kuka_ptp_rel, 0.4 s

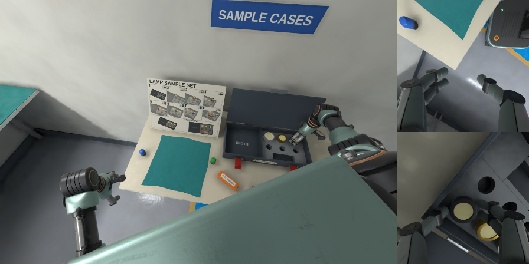R joints 10 51 40 55 -69 -146, 341 -690 49, 0 0 -100, -27 96 0, 53, tips 0 -36 145, 12 35 146, -12 35 146. L joints -12 3 120 3 -99 2, 381 247 126, 15 0 -99, -99 0 -15, 53, tips 0 36 146, 12 -35 146, -12 -35 146. Torso joints 860. Base. Head -20 57. Camera 118 -26 808, 51 -18 -84, -34 -94 0

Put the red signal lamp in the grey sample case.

R: PTP_REL {A1 -13.87, A2 7.48, A3 18.75, A4 8.92, A5 -1.98, A6 11.90}
R: GRIP(54.4)
L: PTP_REL {A1 -0.06, A2 0.08, A3 0.07, A4 0.09, A5 0.02, A6 0.05}
L: GRIP(54.0)
